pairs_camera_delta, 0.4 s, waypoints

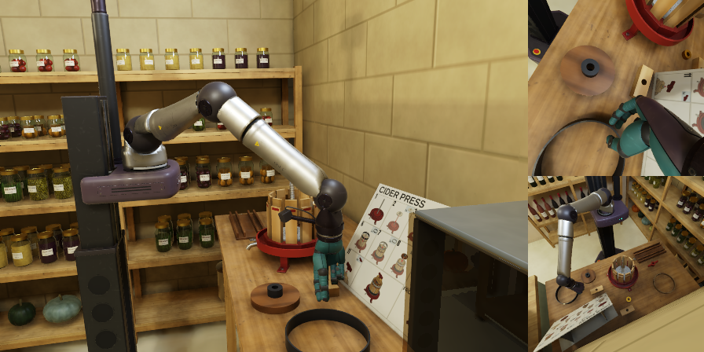R 138 278 879, -1 94 -35, 7 35 93, 18, tips 15 30 124, 23 63 125, 6 63 125, -10 40 66, -21 39 60. Base. Camera 515, -3 -98 -20

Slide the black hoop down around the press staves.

position x=+1 y=+13 z=+2 rotation rx=+0.3 ry=-0.7 rz=-0.3 grip=-1 thumb thumb_x=+0 thumb_y=+1 thumb_z=+0 index index_x=+1 index_y=+0 index_z=+1 middle middle_x=+0 middle_y=+0 middle_z=+0 ring ring_x=+0 ring_y=+0 ring_z=+0 little little_x=+0 little_y=+0 little_z=+0 | base forward=+0 left=-1 turn_left=+0.0
